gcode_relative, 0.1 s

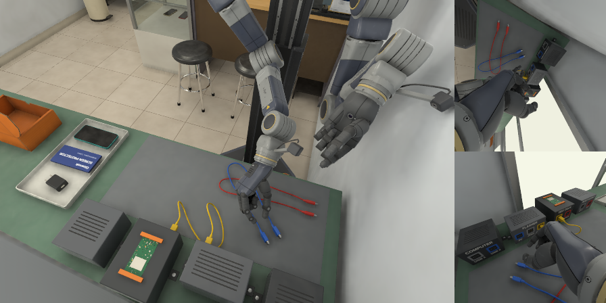R 518 91 103, 48 44 -76, 69 -73 2, 8, tips 15 30 124, 15 63 126, 6 44 74, -10 40 66, -22 39 59. L 469 182 337, 89 -45 -7, 7 -3 100, 8, tips 15 -30 124, 16 -64 125, 6 -44 74, -10 -41 66, -21 -40 59. Base. Camera 802 85 706, -59 -18 -78, -33 94 3

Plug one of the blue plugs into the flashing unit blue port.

T1 G91 G1 X1.3 Y6.2 Z-13.3 A0.6 B-1.3 C0.6 S8.7
